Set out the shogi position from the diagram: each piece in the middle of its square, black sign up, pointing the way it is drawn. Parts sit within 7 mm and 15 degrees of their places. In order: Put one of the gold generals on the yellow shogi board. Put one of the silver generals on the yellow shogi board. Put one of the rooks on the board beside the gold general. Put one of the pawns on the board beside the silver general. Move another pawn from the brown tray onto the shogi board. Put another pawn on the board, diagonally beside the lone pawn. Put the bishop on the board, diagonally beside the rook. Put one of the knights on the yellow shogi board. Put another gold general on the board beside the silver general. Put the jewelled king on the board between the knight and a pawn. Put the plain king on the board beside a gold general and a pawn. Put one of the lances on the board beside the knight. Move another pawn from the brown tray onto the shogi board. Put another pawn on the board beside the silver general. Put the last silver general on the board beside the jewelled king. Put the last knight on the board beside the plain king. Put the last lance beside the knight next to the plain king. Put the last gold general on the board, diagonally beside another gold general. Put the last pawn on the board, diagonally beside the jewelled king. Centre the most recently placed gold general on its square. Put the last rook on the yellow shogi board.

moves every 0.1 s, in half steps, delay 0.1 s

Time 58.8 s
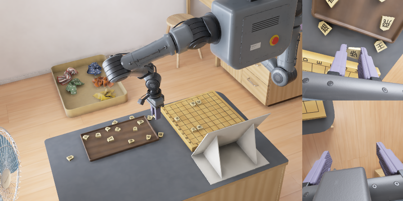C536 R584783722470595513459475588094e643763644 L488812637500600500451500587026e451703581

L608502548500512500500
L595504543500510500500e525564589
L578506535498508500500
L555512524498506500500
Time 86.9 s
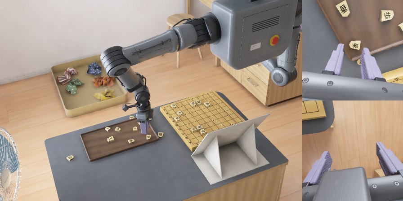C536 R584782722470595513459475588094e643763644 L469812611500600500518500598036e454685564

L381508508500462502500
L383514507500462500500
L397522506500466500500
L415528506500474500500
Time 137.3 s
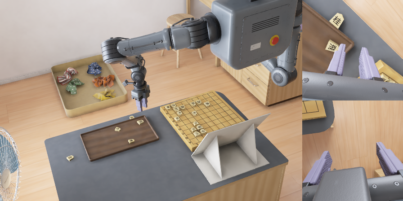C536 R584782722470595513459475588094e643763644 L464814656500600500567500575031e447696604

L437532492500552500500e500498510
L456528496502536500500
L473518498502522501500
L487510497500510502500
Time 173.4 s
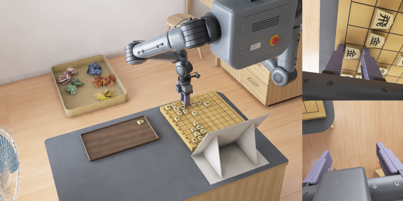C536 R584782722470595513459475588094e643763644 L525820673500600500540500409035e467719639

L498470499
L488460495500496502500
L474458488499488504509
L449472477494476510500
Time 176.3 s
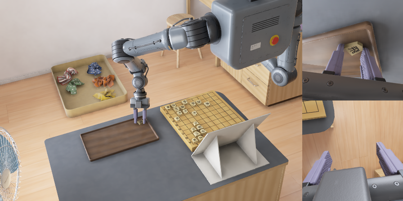C536 R584782722470595513459475587094e643763644 L463825641494590457599500485035e455708624

L500484500
L502468500500500500494
L512454499500496500500
L526450496500490500500e487470489
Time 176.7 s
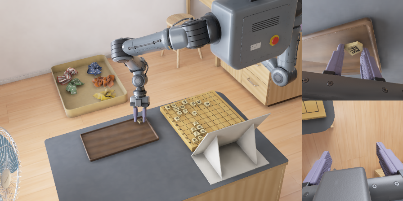C536 R584782722470595513459475587094e643763644 L463821641494590457599500485034e453706623

L552454494500482500500e490466500
L578462490498474500500e494478501
L602478486498468499500e499490506
L618494485500462498500e505504513
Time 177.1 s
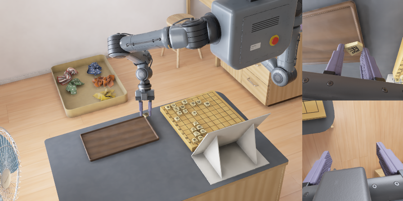C536 R584782722470595513459475588094e643763644 L474811640499590457600501498034e451700622

L624500485500458500500e506514509
L623500483500458500500
L624500485500458498500
L624500487500458498500
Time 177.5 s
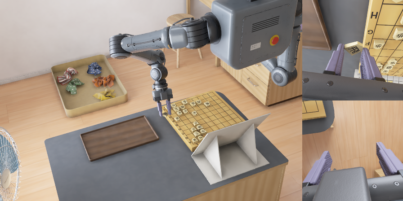C536 R584782722470595513459475588094e643763644 L504810636513590459595501531034e453705624

L624500487500458498500
L622500486500458500500
L622500486500458500500
L624500487500458498500
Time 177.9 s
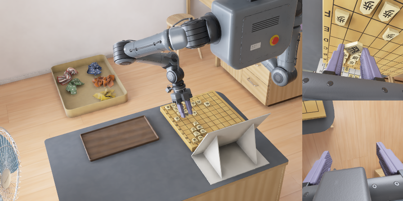C536 R584782722470595513459475588094e643763644 L528810633524590464583501556034e456712625

L622500488500458498500
L620500488500458500500
L620500488502458500500
L618500487502460500500
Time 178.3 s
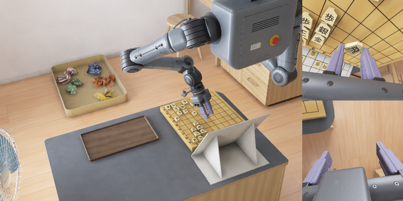C536 R584782722470595513459475588094e643763644 L555811630534590473561501580034e464724628

L604502488500464500500
L586504492500470500500
L559510496500480500500
L534516496500488500500
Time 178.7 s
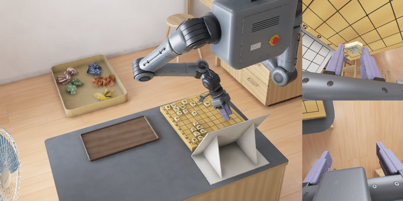C536 R584782722470595513459475588094e643763644 L578811627540590484537500593034e476737629

L514510499
hold
hold
hold
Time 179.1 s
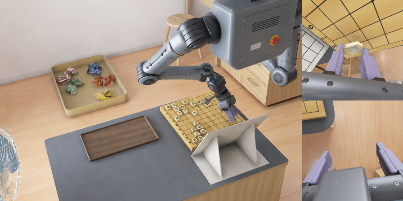C536 R584782722470595513459475588094e643763644 L583813627541590486532500595034e479740629

L500510500500504500500
L498520500500508500500
L498522500500508500500
L500520500
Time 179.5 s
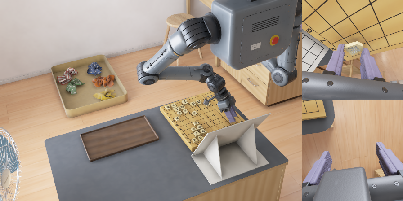C536 R584782722470595513459475588094e643763644 L583815627541590485535500594034e480740629

L500516500
L500510500500500500510
L500504500500500500506
hold
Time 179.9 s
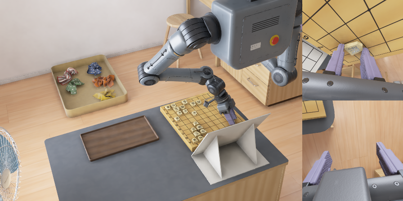C536 R584782722470595513459475588094e643763644 L582819627540590484536500593034e480741629

hold
L500498500
L500486500
L498470500
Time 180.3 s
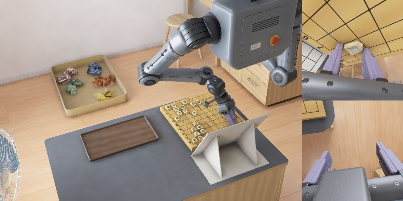C536 R584782722470595513459475588094e643763644 L583819627540590484536500593040e481741629

L489460507500502502500
L480452513503508503500e494474536
L465444527504516509500
L446440540506524515540
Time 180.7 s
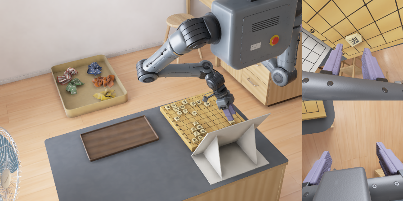C536 R584783722470595513459475588094e643763644 L580810628539591484539500592040e479738633

L430434551508530517540
L420430560511534520540e487398592
L414432563513538520540e489358601
L413436566515540519540e490334589
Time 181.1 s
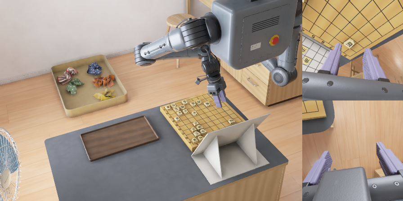C536 R584783722470595513459475588094e643763644 L566796639524596484557499582052e477722649

L411460566517538519528e490356554
L413486566516536517500e484410512
L425498559516534515500e480452492
L438500550515528511500e482470486
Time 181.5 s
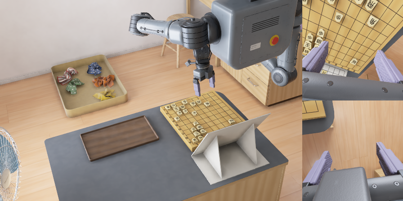C536 R584782722470595513459475587094e643763644 L547787654507599492578499562094e473693661

L457502535510520508500
L473500523507512504500
L488500511
hold
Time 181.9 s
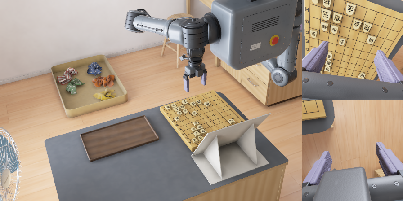C536 R584782722470595513459475588094e643763644 L537787662500600500588500548094e469689657

hold
L500500500
hold
hold
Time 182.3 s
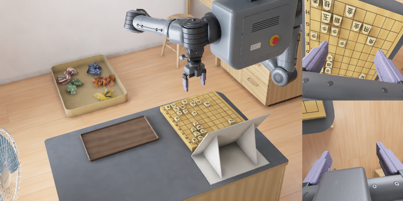C536 R584782722470595513459475588094e643763644 L536787662500600500588500548094e469689657

hold
hold
hold
hold
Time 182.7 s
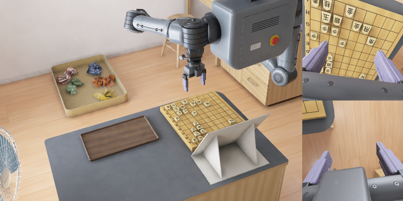C536 R584782722470595513459475588094e643763644 L536787662500600500587500548094e469689657

done
